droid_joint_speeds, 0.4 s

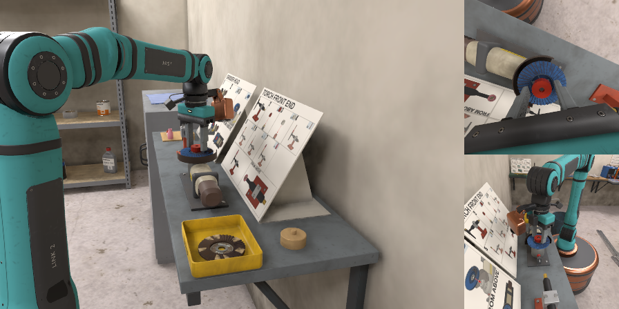R joints -58 0 99 0 81 18, 371 503 118, 0 0 -100, -65 76 0, 49. Camera 316 -582 445, 14 94 -31, 99 -15 0

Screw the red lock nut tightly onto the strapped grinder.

[0.00, 0.00, 0.01, 0.00, -0.01, -2.01, 0.56]
